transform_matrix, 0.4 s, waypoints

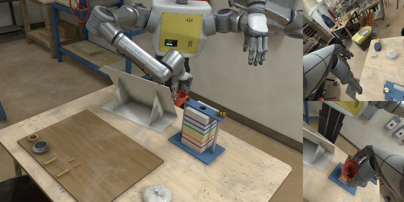R 489 -23 300, 0 0 -100, -77 64 0, 64, tips 12 11 134, 25 91 135, 7 90 135, -11 46 60. L 621 194 560, 0 0 -100, -100 0 0, 104, tips 9 10 133, 25 -112 135, 6 -113 135, -11 -113 131. Base. Camera 1613 -204 953, -85 4 -52, 2 100 6
right matrix: -0.644 -0.765 -0.003 0.489 -0.765 0.644 -0.005 -0.023 0.005 -0.001 -1.000 0.300; gripper: 0.064; thumb: 0.012 0.011 0.134; index: 0.025 0.091 0.135; middle: 0.007 0.090 0.135; ring: -0.011 0.046 0.060
left matrix: 0.000 -1.000 -0.002 0.621 -1.000 0.000 0.001 0.194 -0.001 0.002 -1.000 0.560; gripper: 0.104; thumb: 0.009 0.010 0.133; index: 0.025 -0.112 0.135; middle: 0.006 -0.113 0.135; ring: -0.011 -0.113 0.131
base: 0.000 0.000 0.000

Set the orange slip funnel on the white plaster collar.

right matrix: -0.509 -0.860 -0.001 0.486 -0.860 0.509 -0.001 0.083 0.002 0.000 -1.000 0.317; gripper: 0.049; thumb: 0.012 0.029 0.132; index: 0.025 0.082 0.135; middle: 0.007 0.082 0.134
left matrix: 0.000 -1.000 -0.002 0.621 -1.000 0.000 0.002 0.195 -0.002 0.002 -1.000 0.560
